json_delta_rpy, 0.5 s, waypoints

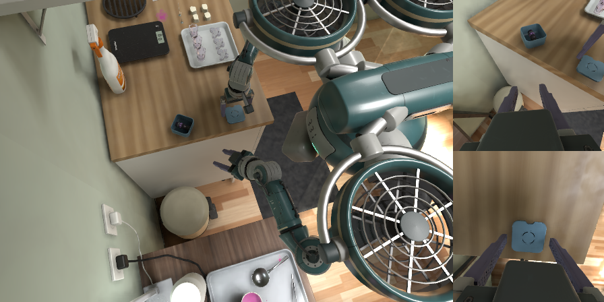R 250 -251 30, -1 0 -100, -100 0 1, 80. L 351 -79 63, 36 -56 -75, -79 -61 7, 40. Camera 463 205 954, -14 -32 -94, -96 28 5

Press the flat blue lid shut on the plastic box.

{"right": {"position": {"x": 0.4, "y": -1.1, "z": -17.1}, "rotation": {"roll": 0.1, "pitch": -0.4, "yaw": 0.0}, "grip": 0.50}}
